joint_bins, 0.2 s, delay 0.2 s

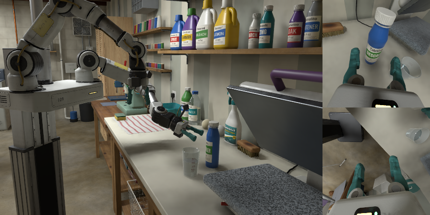R joints -27 30 -4 99 3 51 95, 458 -6 280, 0 0 -100, 96 28 0, 58. L joints 47 110 68 87 -15 -41 -79, 654 141 126, 94 -6 -34, -6 -100 0, 72. Torso joints 857. Camera 959 -884 464, -41 89 -20, 91 42 0

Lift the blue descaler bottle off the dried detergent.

125 128 125 127 130 129 141 205 120 132 134 113 128 135 126 255 127
